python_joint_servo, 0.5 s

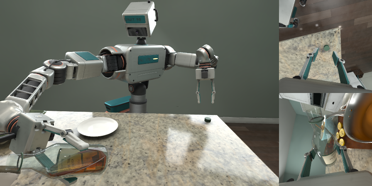R joints 102 81 -121 46 -4 62 -47, 632 -791 174, 94 29 -17, -4 -40 -92, 70. L joints 89 15 -75 94 -142 118 147, 568 14 113, 22 -11 -97, 92 36 16, 58. Torso joints 287. Camera 965 -919 444, -67 67 -30, 70 71 2
right.servo_j([1.787, 1.413, -2.105, 0.801, -0.074, 1.089, -0.827])
right.gripper.move(0.070)
left.servo_j([1.562, 0.268, -1.305, 1.642, -2.471, 2.053, 2.572])
left.gripper.move(0.058)
torso.move(0.287)

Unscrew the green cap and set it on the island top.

right.servo_j([1.596, 1.360, -2.068, 0.695, 0.217, 1.272, -0.708])
right.gripper.move(0.060)
left.servo_j([1.540, 0.425, -1.217, 2.015, -2.576, 2.023, 2.768])
